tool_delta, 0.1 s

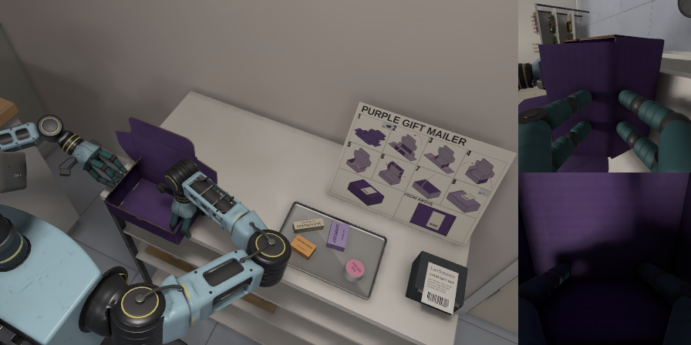R -164 1013 590, -1 100 0, 43 0 90, 66, tips 19 -41 131, 19 41 131, -19 41 131, -19 -41 131. L -379 943 690, 79 49 -38, -44 87 21, 26, tips 19 22 131, 19 -21 131, -19 -22 131, -19 21 131. Base. Camera 1029, 3 80 61, 100 -3 0

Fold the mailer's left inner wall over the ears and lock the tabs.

R500499508500499500503t501498501i500501500m500500500 L500501508475500499500i500500500m500501500r500500500 B500500500
